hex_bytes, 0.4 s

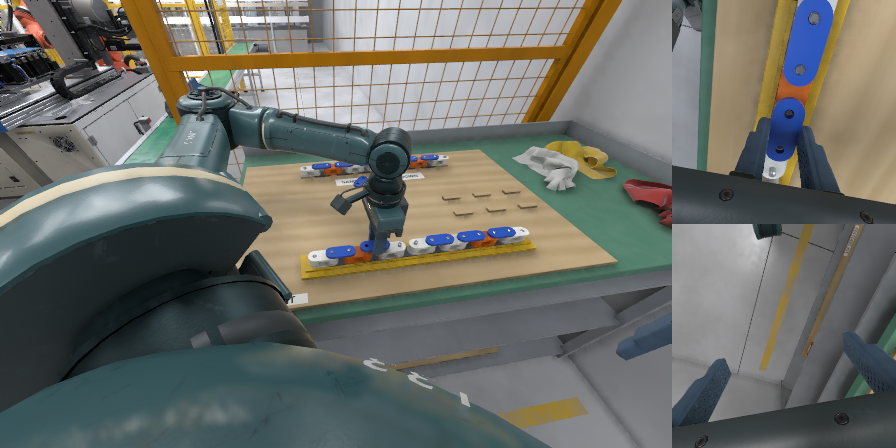R 366 282 49, 0 100 0, -64 0 77, 110. L 86 386 341, 1 100 0, -16 0 99, 27. Base. Head 50 44. Camera 460, 0 69 72, 100 0 0

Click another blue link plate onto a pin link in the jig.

8008008008008008000008007FF8E1800800800FFE800800800800800
